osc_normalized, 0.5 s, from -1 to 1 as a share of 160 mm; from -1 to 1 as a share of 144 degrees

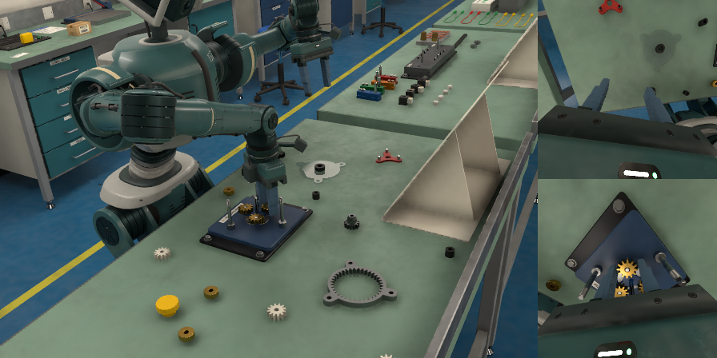R 348 -80 47, 2 2 -100, 86 -51 1, 37. L 271 324 190, 19 -7 -98, -35 -94 0, 61. Base. Camera 929 -966 669, -48 74 -46, 85 51 -6

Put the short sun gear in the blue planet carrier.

[-0.001, 0.000, 0.098, 0.001, -0.001, 0.000, 0.29, 0.000, 0.000, 0.000, 0.000, 0.000, 0.000, -0.12, 0.000, 0.000, 0.000]
